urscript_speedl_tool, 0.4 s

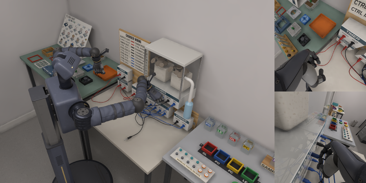R 181 1154 1396, 28 92 27, 70 0 -72, 0, tips 16 39 105, 19 54 108, 7 45 62, -10 43 56, -22 42 51. L -264 1072 1616, 40 85 -35, 42 -50 -76, 9, tips 18 -30 106, 18 -64 108, 6 -44 74, -10 -40 66, -21 -39 60. Base. Camera 2133, 1 61 79, 100 -1 0

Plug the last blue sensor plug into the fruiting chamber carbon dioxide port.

speedl(in_tool([-0.037, 0.005, -0.015, 0.00, -0.01, 0.01]), a=5) # right
rq_move(233) # right
set_thumb([-0.011, -0.088, 0.051]) # right
set_index([-0.019, 0.093, 0.053]) # right
set_middle([0.000, -0.002, 0.025]) # right
set_ring([0.001, -0.006, 0.023]) # right
set_little([0.001, -0.007, 0.020]) # right
speedl(in_tool([0.001, 0.000, 0.001, 0.00, 0.00, 0.00]), a=5) # left
rq_move(233) # left
set_thumb([0.000, 0.000, 0.000]) # left
set_index([0.000, 0.000, 0.000]) # left
set_middle([0.000, 0.000, 0.000]) # left
set_ring([0.000, 0.000, 0.000]) # left
set_little([0.000, 0.000, 0.000]) # left
set_base([0.002, 0.000, 0.007])
